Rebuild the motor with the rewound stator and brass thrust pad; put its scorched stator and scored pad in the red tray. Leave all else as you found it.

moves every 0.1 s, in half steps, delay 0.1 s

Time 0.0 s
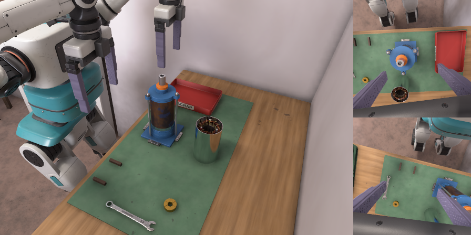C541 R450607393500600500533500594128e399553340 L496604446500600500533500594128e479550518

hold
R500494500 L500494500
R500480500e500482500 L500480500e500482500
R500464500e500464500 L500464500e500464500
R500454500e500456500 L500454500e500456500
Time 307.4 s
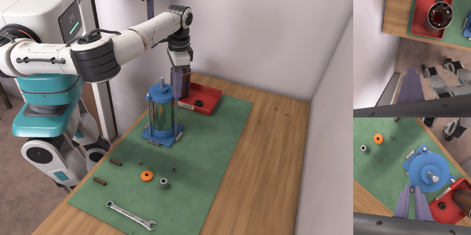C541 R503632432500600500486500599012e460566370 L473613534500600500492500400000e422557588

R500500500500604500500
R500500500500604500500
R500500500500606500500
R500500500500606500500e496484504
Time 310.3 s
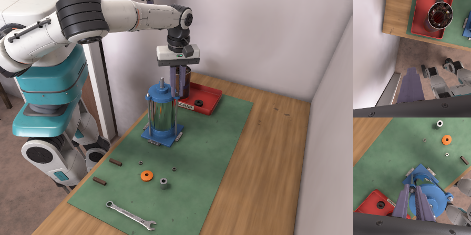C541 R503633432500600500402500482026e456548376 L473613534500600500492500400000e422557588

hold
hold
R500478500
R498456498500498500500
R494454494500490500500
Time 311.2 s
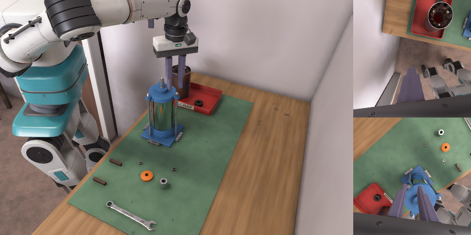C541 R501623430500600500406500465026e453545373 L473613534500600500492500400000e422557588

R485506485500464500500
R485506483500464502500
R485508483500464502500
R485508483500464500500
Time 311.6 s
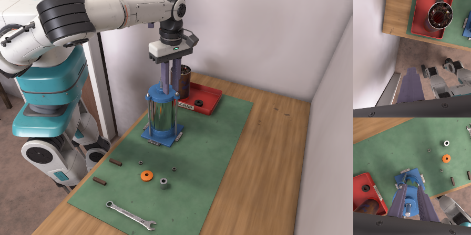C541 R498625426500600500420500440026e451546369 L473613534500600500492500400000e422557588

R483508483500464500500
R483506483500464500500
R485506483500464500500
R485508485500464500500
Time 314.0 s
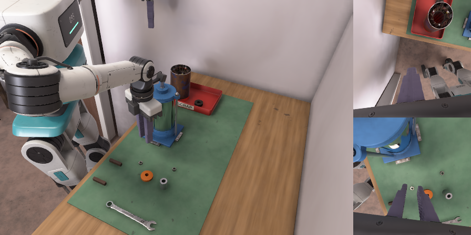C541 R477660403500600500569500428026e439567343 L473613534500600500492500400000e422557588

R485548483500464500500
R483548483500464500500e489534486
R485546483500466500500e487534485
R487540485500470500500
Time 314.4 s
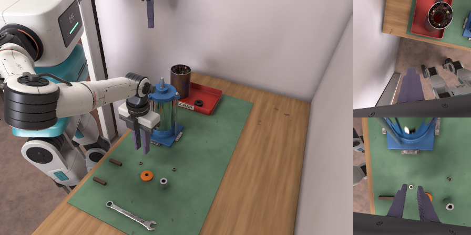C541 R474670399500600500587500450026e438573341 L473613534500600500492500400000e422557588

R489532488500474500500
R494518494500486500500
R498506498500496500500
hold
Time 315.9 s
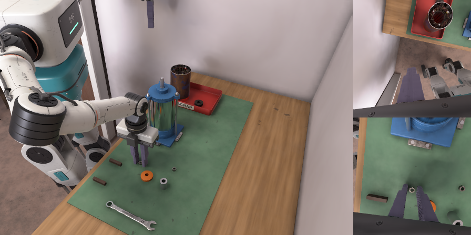C541 R472684397500600500593500463023e438582340 L473613534500600500492500400000e422557588

R500500500500500500477
hold
hold
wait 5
R500476500
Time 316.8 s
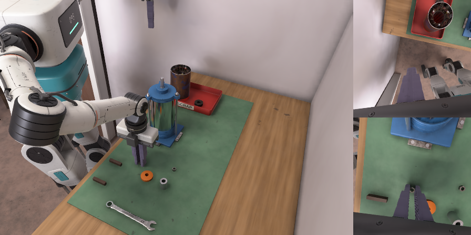C541 R472684397500600500593500463012e437582340 L473613534500600500492500400000e422557588

R500450502
R502428510500492500500
R507414520500482500500
R509412530500472502500
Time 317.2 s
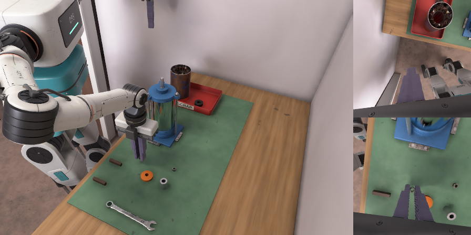C541 R473674398501600500594499466012e435579338 L473613534500600500492500400000e422557588

R510416538498466502500e521460519
R512420540498464500500e523456523
R512422540500464500500
R512422540500464502500
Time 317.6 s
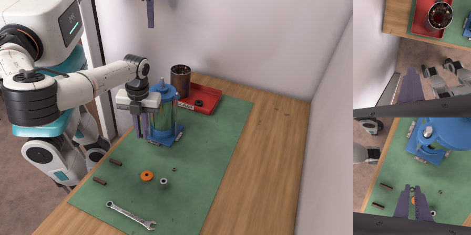C541 R475655405501600500599499489012e439571342 L473613534500600500492500400000e422557588

R512422540500464502500
R512422540500462500500
R512422540500462500500
R512430540500464500500
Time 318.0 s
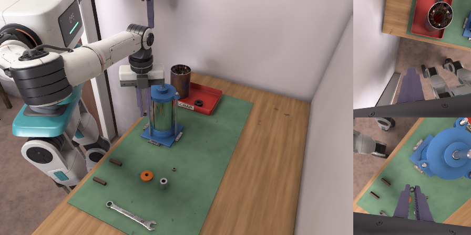C541 R477638414500600500598500518012e443563348 L473613534500600500492500400000e422557588

R512440540500464500500e518468533
R514450539500464500500e520472535
R512458538500464500500e520480533
R512464538500464500500e520484533
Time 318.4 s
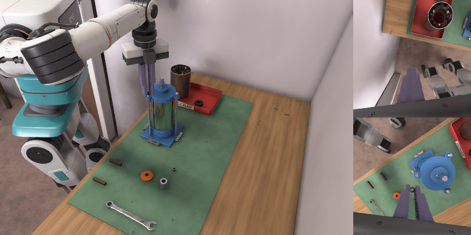C541 R480624423500600499590500544012e447557355 L473613534500600500492500400000e422557588

R512470540500464500500e520486535
R512478542500464500500
R512486540500464500500
R512494540502464500500
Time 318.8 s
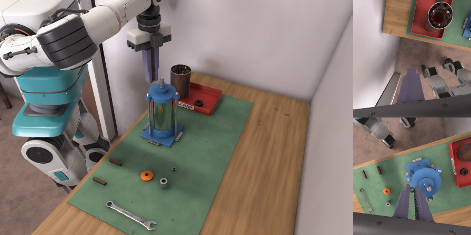C541 R482617432500600499574500568012e452554363 L473613534500600500492500400000e422557588

R514498537502464500500
R514500537500464500500
R512502540500464500500
R512502540500464498500
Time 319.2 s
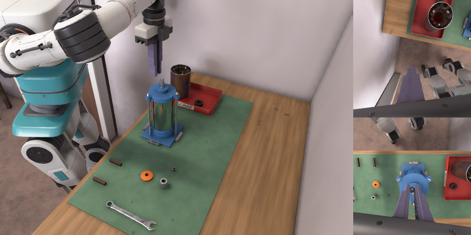C541 R485616440500600500552500585012e457554371 L473613534500600500492500400000e422557588

R512502538500464498500
R512508538500464500500
R512516536502466500500e513506531
R507522528502476500500
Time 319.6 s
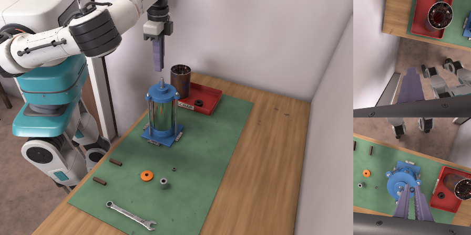C541 R488617449500600499526501596012e461556379 L473613534500600500492500400000e422557588

R505522516500486500500
R502512506
hold
hold
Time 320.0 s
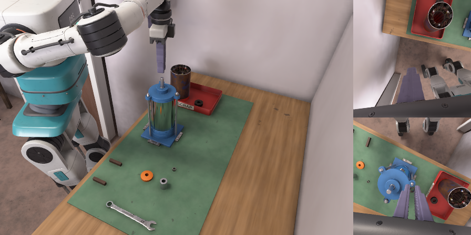C541 R489621453500600500514500599012e462557383 L473613534500600500492500400000e422557588

R500514500
R500528500
R500534500500498500500
R500532500
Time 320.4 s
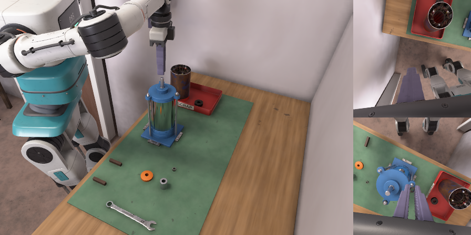C541 R489624453500600500514500599012e463559383 L473613534500600500492500400000e422557588

R500526500
R500518498
R500514500
R500512500
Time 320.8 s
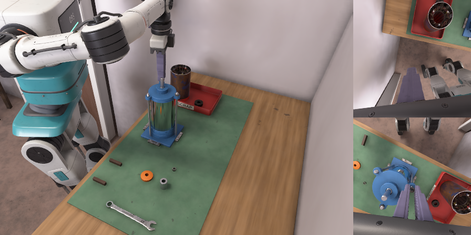C541 R489630453500600500513500599012e463562382 L473613534500600500492500400000e422557588

R500508500
hold
hold
R500502500500548500500
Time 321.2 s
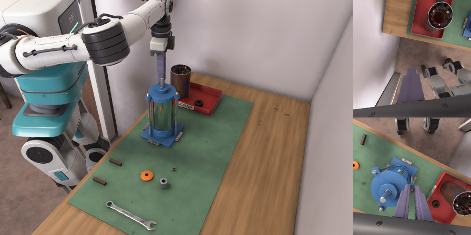C541 R489631453500600500513500599012e464562382 L473613534500600500492500400000e422557588

R500502500500594500500
R500502500500608500500e494480504
R500502500500608500500
R500502500500610500500
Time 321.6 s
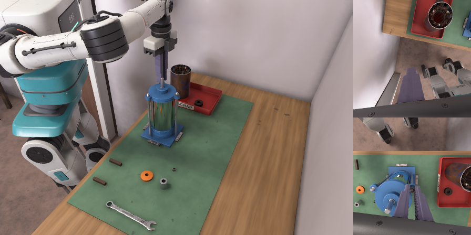C541 R489631453500600500564500577012e463560382 L473613534500600500492500400000e422557588

R500502500500610500500
R500502500500610500500e494478504
R500502500500610500500
R500502500500610500500
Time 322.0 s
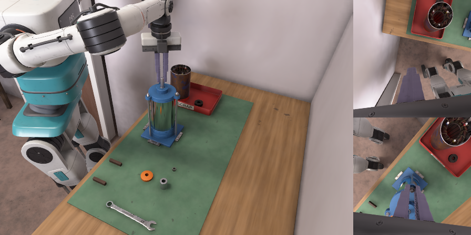C541 R489631453500600500600500504012e462556383 L473613534500600500492500400000e422557588

R500502500500610500500
R500502500500610500500e490476508
R500502500500610500500
R500502500500610500500
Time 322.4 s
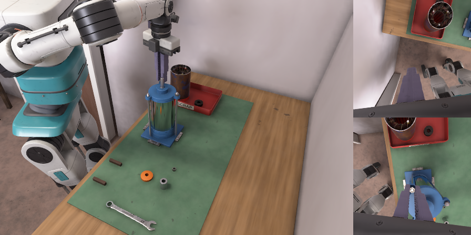C541 R489631453500600500570500429012e460551384 L473613534500600500492500400000e422557588

R500502500500608500500
R500502500498608500500
R500502500498610500500e489470517
R500502500500610500500
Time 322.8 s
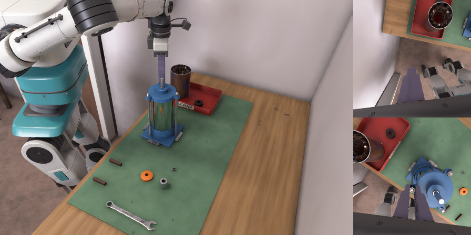C541 R489631453500600500494500400012e458547386 L473613534500600500492500400000e422557588

R500502500500610500500
R500502500500610500500
R500502500500602500510
R500502500500562500500
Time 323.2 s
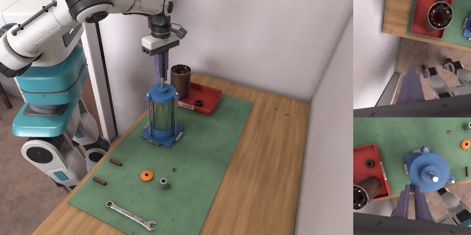C541 R489631453500600500422500438012e455541390 L473613534500600500492500400000e422557588

R500502500500522500500
hold
R500498500500492500500
R500498500500454500500
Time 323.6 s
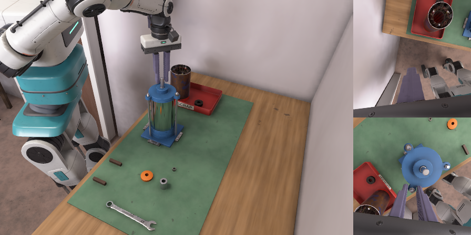C541 R489632453500600500407500463022e454539391 L473613534500600500492500400000e422557588

R500500500500414500500e508516490
R502500500500398500500
R500500502500396500500
R500500502500394500500
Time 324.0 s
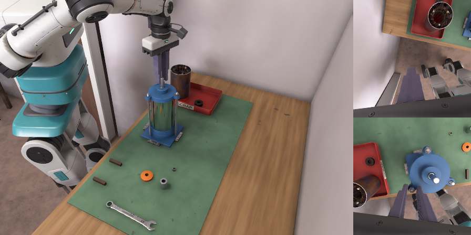C541 R489632453500600500440500420022e456542389 L473613534500600500492500400000e422557588

R500500500500394500500
R500500498500394500500
R500500498500394500500
R500500500500396500500e508518492
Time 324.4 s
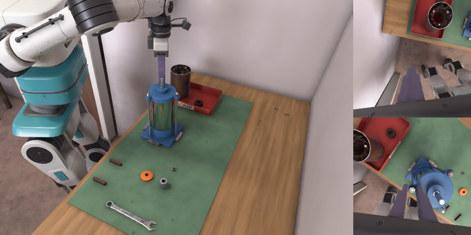C541 R489632453500600500516500401022e459548386 L473613534500600500492500400000e422557588

R500500500500396500500
R500500502500394500500
R500502500500394500500
R500502500500394500500e506518494
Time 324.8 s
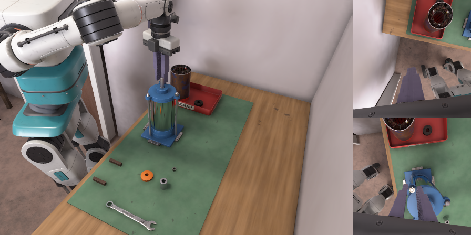C541 R489631453500600500582499443022e461553384 L473613534500600500492500400000e422557588

R500500500500394500500
R500498500500394502500
R500500500500396502500
R500502500500396500500e504514498
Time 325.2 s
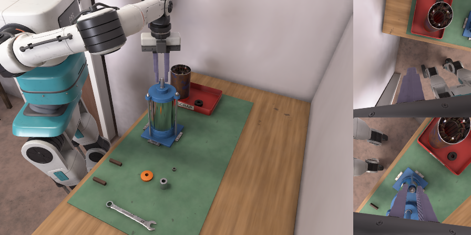C541 R489631453500600500598500520022e462557383 L473613534500600500492500400000e422557588

R500500500500394500500
R500500500500394500500
R500500500500394500500
R500500500500394500500e504512502
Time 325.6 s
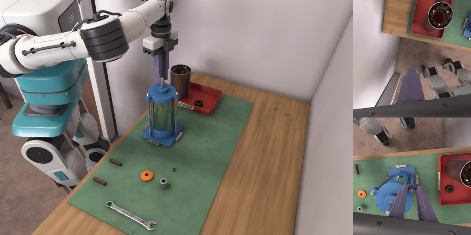C541 R489631453500600500554500584022e463561382 L473613534500600500492500400000e422557588

R500500500500394500500
R500500500500396500500
R500500500500396500500
R500500500500394500500e502508500
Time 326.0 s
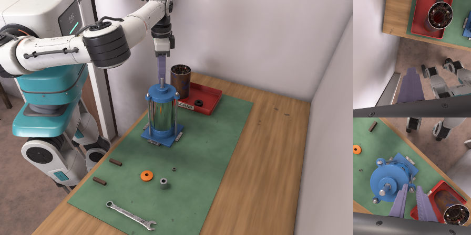C541 R489631453500600500477500597022e464565382 L473613534500600500492500400000e422557588

R500502500500402500500
R500500500500440500500
R500500500500478500500
hold
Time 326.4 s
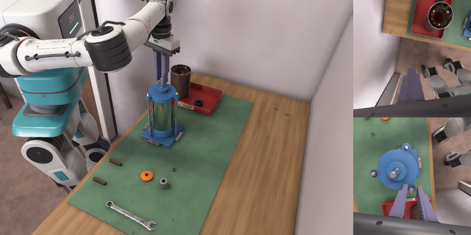C541 R489632453500600500422500562022e465567382 L473613534500600500492500400000e422557588

R500500500500500500478
hold
hold
hold
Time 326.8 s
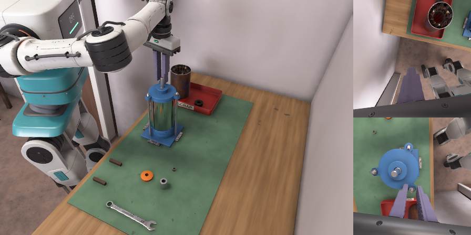C541 R489632453500600500421500561013e465567382 L473613534500600500492500400000e422557588

R500500500500508500500
R500500500500548500500
R500500500500588500500
R500500500500606500500e496482502
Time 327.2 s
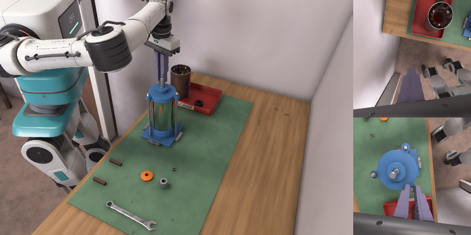C541 R489632453500600500431500573012e465566382 L473613534500600500492500400000e422557588

R500500500500610500500
R500500500498610500500
R500500500500610500500
R500500500500610500500
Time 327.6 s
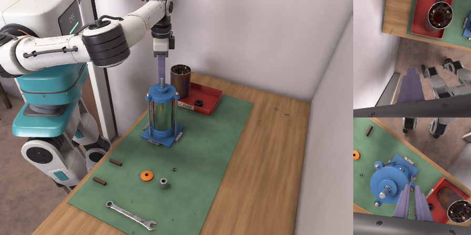C541 R489632453500600500506500600012e464563382 L473613534500600500492500400000e422557588

R500500500500610500500e496482504
R500500500500610500500
R500500500500608500500
R500500500500610500500e494480504
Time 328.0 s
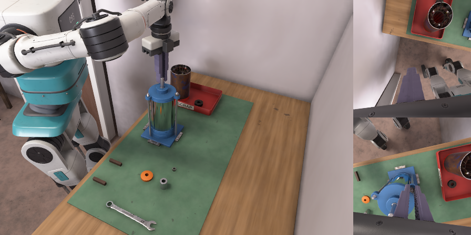C541 R489632453500600500578500562012e463560382 L473613534500600500492500400000e422557588

R500500500500610500500
R500500500500610500500
R500500500500610500500
R500500500500610500500e492476508
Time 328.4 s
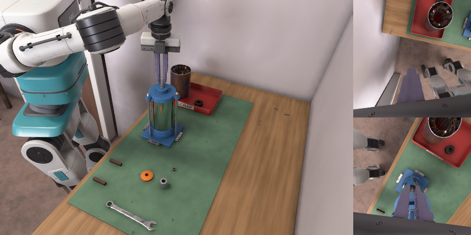C541 R489632453500600500599500483012e462556383 L473613534500600500492500400000e422557588

R500500500500610500500
R500500500500610500500
R500500500500610500500
R500500500500610500500e491474512
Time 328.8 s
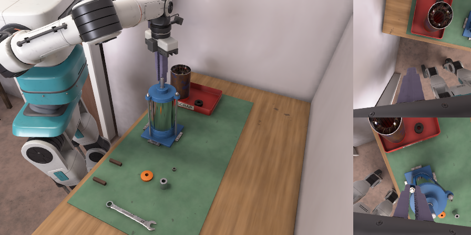C541 R489632453500600500554500416012e460551384 L473613534500600500492500400000e422557588

R500500500500608500500
R500500500500608500500
R500500500500610500500
R500500500500610500500e487470519
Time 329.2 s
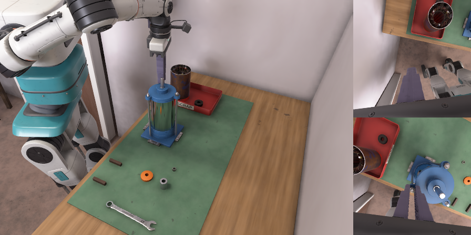C541 R489632453500600500474500404012e458546387 L473613534500600500492500400000e422557588

R500500500500610500500
R500500500500610500500
R500500500500602500510
R500500500500564500500
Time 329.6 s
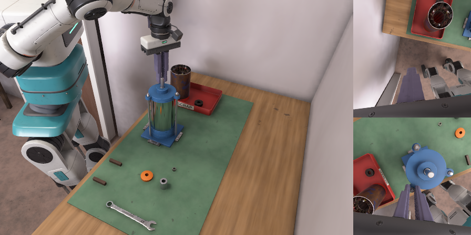C541 R489632453500600500411500455012e455539391 L473613534500600500492500400000e422557588

hold
hold
hold
R500500500500500500500
